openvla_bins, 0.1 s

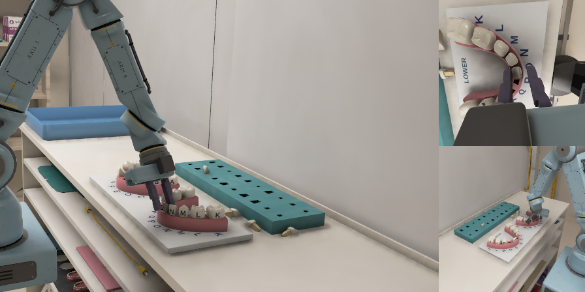R -112 122 1211, 30 94 -16, -75 13 -65, 24. Base. Camera 471, 6 -97 -23

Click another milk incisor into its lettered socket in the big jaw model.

128 128 128 128 128 128 116 128 128 128
